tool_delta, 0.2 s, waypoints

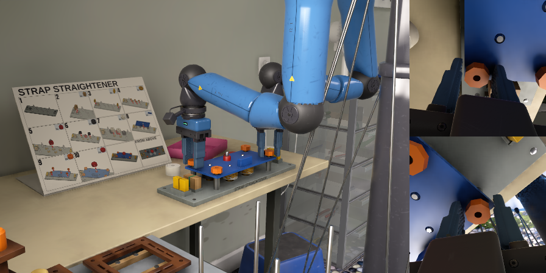R 190 348 1244, 0 100 0, 99 0 17, 39. L -30 348 1146, 0 100 0, 61 0 -79, 39. Base. Camera 404, 0 24 97, 100 0 0

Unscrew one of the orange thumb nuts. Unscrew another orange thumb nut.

R500500500500500500461 L500500500500500500461 B500500500
